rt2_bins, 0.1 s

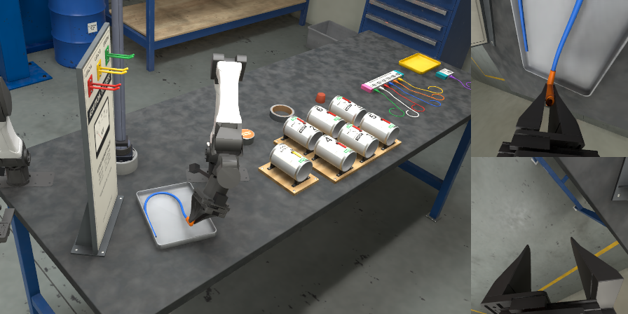R 398 -293 117, -1 0 -100, 2 100 0, 75. L 328 194 65, 34 -41 -85, -8 89 -46, 10. Camera 1363 51 1041, -79 18 -59, 16 98 9

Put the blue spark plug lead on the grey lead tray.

0 128 128 128 128 128 128 0 125 127 125 128 131 127 254
